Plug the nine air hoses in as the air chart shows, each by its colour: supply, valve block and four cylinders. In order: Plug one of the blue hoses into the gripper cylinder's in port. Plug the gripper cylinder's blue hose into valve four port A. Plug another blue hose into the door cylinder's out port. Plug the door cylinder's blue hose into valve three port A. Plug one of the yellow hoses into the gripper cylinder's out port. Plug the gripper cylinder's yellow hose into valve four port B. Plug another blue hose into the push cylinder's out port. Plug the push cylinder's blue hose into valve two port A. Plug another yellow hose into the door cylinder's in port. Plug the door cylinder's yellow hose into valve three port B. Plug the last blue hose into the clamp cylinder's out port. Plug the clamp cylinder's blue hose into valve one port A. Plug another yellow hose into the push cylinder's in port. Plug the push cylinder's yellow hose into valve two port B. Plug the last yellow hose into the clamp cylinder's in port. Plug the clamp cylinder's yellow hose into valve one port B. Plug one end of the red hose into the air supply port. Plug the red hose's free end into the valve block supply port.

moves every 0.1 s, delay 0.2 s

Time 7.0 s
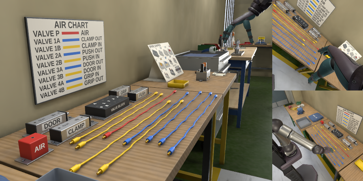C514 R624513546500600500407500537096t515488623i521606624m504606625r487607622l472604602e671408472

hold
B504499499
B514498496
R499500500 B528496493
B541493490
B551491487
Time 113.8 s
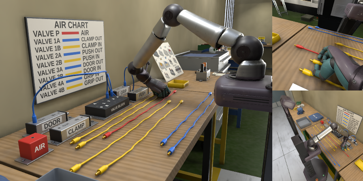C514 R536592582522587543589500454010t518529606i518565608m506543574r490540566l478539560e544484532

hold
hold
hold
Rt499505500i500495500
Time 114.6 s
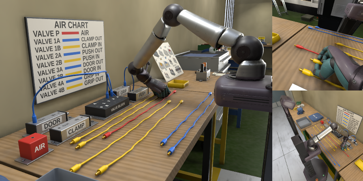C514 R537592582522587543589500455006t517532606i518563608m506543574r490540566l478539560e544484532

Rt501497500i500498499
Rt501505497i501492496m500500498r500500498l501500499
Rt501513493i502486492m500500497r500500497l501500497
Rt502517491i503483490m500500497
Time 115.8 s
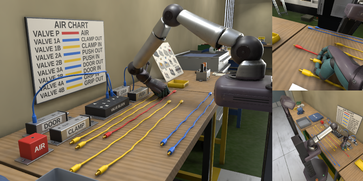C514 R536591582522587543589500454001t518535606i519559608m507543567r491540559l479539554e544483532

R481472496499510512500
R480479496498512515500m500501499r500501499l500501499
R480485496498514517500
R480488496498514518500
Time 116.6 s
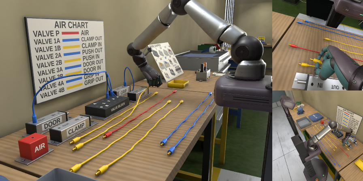C514 R524576580505593538573522435002t517535606i519559608m507544563r490542556l478542551e554471532

R479490494498514519500
R479490494498514519500
R479490495498515519500
R479490495498514518500
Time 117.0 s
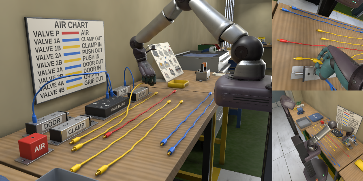C514 R515572578489593536551536422002t517535606i519559608m507545562r490543556l478542551e562465534

R480490494498514518500
R480490494498514518500e514489499
R479490494498514519500
R479491494498514519500
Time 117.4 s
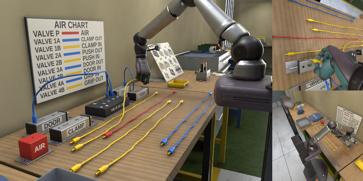C514 R507569576477590537530543415002t517535606i519559608m507545562r490543556l478542551e566462534

R479491494498514519500
R479490493498514519500
R479490494498515519500
R480490494499515518500
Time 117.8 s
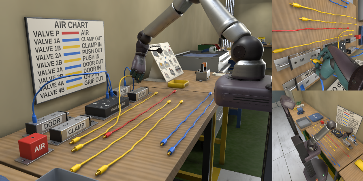C514 R499566574464584540505545411002t517535606i519559608m507545562r490543556l478542551e571458534

R479492494499514518500
R478492494498514518500
R478495495498514519500e519507519
R477497497498514519500e524515529
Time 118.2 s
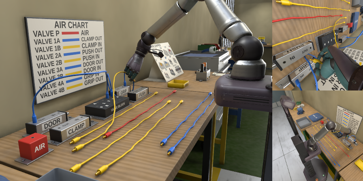C514 R491562572454576547479542412002t517535606i519559608m507545562r490543556l478542551e576456535

R477501499499514519500e527525539
R477503502498514519500e528537546
R478507504498514519500e529549551
R479509507498514519500
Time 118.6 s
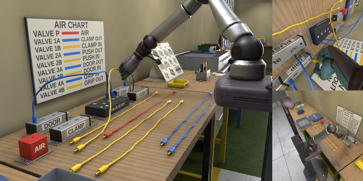C514 R481561572447564555453531418002t517535606i519559608m507545562r490543556l478542551e586463548

R481512509499514519500e526571549
R483514510499514519500e522577543
R485514510499513518500e517576534
R486512508499512516500e511568524
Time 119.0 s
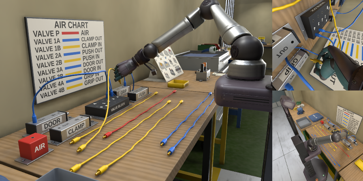C514 R474564574444555562436519426002t517535606i519559608m507545562r490543556l478542551e593479560

R490509506499509513500e506554515
R493507504500507509500
R497503502500504506500
hold
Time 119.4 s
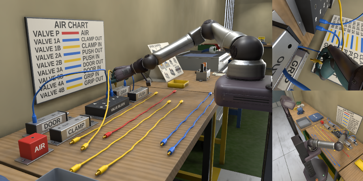C514 R469568578444546570423504436002t517535606i519559608m507545562r490543556l478542551e597502570

R500500499
hold
hold
hold
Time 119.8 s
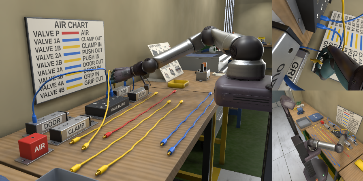C514 R468569579445543572421500439002t517535606i519559608m507545562r490543556l478542551e598508571

hold
hold
R501499498
hold
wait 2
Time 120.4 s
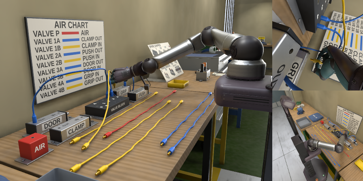C514 R468569578445543572421500439002t517535606i519559608m507545562r490543556l478542551e598508571

hold
hold
hold
hold
hold
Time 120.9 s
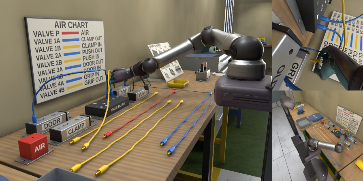C514 R468569578445543572421500439002t517535606i519559608m507545562r490543556l478542551e598508571

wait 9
R500501499499500500500
R500503499498500500500
R501505499496500501500
R501505499496500501500
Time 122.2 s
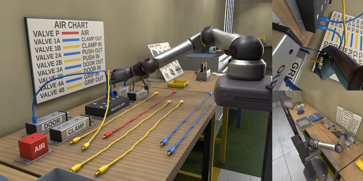C514 R468569578445543571421500439002t517535606i519559608m507545562r490543556l478542551e598508571

R501505500497500501500
R500504499
R501504499
R501502499
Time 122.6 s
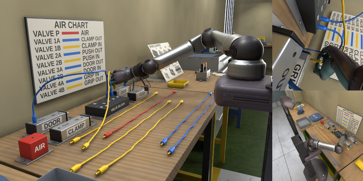C514 R468572578444545570421496439002t517535606i519559608m507545562r490543556l478542551e598511572

R501502499
R501502499
R500502499
R500502499
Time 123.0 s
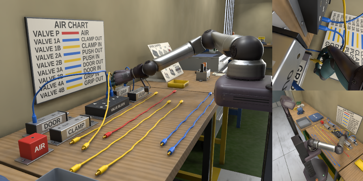C514 R468573578444545569421496439002t517535606i519559608m507545562r490543556l478542551e598512572

R500504499
R501505500
R501506500
R501499499
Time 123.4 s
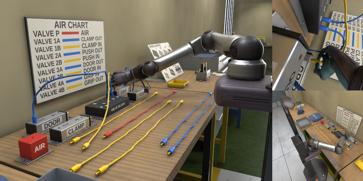C514 R468574578444545569421496439002t516535606i519559608m507545562r490543556l478542551e598514572

hold
hold
hold
hold
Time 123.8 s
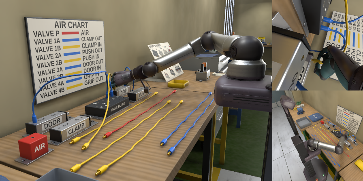C514 R468575578444546569421496439002t517535606i519559608m507545562r490543556l478542551e598514572

hold
R502500500t503519488i503480487
R503503501t504525482i505475481
R504506502t504526482i505475480
R504509502i506474480
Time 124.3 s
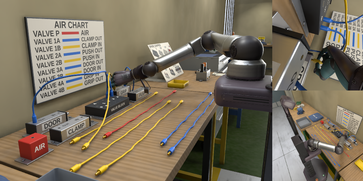C514 R468574578444545569421496439002t517535606i519559608m507545562r490543556l478542550e599514572

R504511502
R504513502
R504514502t506525482
R504515503
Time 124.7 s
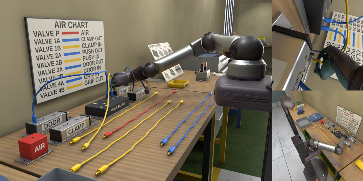C514 R468575578444545569421496439001t515536606i518559609m507545562r490543556l478542551e599516572

R504515503
hold
R502508501
R501504500
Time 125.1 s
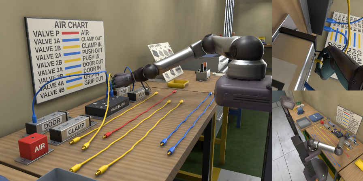C514 R469577579443545569421495439000t514537605i518560609m507545562r490543556l478542551e599518572

R500500499
R500498499
R500498499500500500500
hold
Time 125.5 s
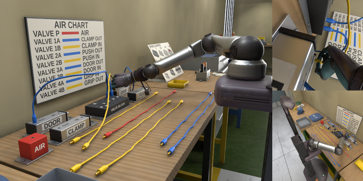C514 R469577579444545569421495439000t514537605i518560609m507545562r490543556l478542551e599517572

hold
R500497500
R500496500
R500495499
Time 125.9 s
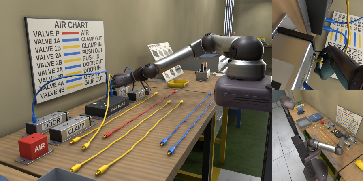C514 R468577579444546569421495439000t515537606i518560609m507545562r490543556l478542550e599516572

hold
R501496499
hold
hold
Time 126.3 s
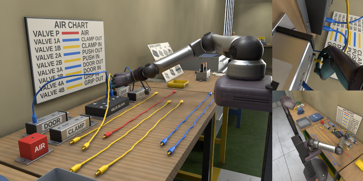C514 R468577579444546569421496439001t516537606i518559609m507545562r490543556l478542550e599516572

R501499499
hold
hold
hold
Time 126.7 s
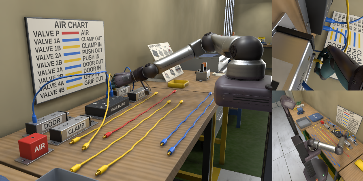C514 R468576579444545569421496439001t517537606i518559609m507545562r490543556l478542550e599516572

R501499499500500500500
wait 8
Rt504519488i505479485m500499502r500499502l500499501
Rt502504496i502493494m500499506r500497503l501499503
Rt501492500i500506498m500497508r500498508l500499505
Rt501489501i499509499m500499508r500499505l500498505
Rt500489502i498509500m500500506r500500503l500499504
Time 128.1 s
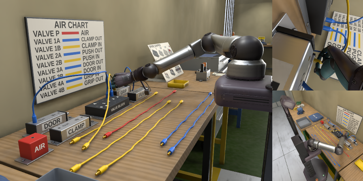C514 R468577579444545569421496439002t517535605i519561607m507543568r490540560l479541553e599516572

Rt500495501r500500502l500499504
Rt500499500i500501500l500500504
Rt500501500i500499501r500500502l501500505
Rr500500502l501500504
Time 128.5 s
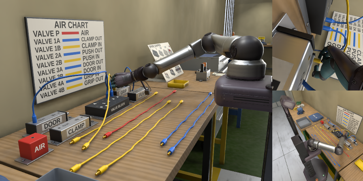C514 R469576579444545569421495439016t517525607i517569607m507543574r490540564l478539559e599516572

R501499498t500501500i500499500
R507494492
R515488483l500500501
R526479474496502499500
